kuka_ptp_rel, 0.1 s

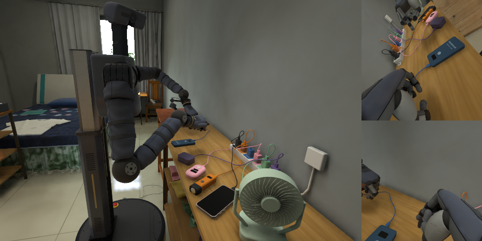R joints 2 28 -27 133 23 -51 37, 439 -37 127, 22 57 -79, 90 19 39, 0, tips 21 44 80, 17 48 125, 6 43 75, -10 40 66, -21 35 61. L joints 95 64 -122 114 96 -31 -31, 447 212 69, 5 5 -100, -33 94 3, 9, tips 17 -29 107, 18 -63 108, 6 -43 74, -10 -40 66, -21 -39 60. Torso joints 680. Base. Camera 181 -942 442, 17 95 -28, 99 -17 3

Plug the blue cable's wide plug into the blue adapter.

R: PTP_REL {A1 1.86, A2 4.43, A3 1.79, A4 -2.08, A5 8.06, A6 0.92, A7 -2.03}
L: PTP_REL {A1 -1.34, A2 2.02, A3 0.89, A4 -1.34, A5 4.80, A6 -2.06, A7 -7.52}
L: GRIP(6.7)
L: SET_thumb({thumb_x 0.0, thumb_y 2.0, thumb_z -1.0})
L: SET_index({index_x 0.2, index_y 2.4, index_z -0.9})
